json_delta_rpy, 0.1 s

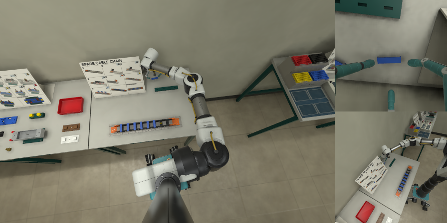R 780 -115 49, 19 -1 -98, 53 84 10, 80, tips 0 -46 199, 40 23 199, -40 23 200. Base. Camera 37 -21 1095, 34 -10 -93, -28 -96 0

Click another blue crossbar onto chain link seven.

{"arm": {"position": {"x": -0.2, "y": -0.6, "z": -0.7}, "rotation": {"roll": -0.3, "pitch": -0.2, "yaw": 0.2}, "grip": 0.45}}
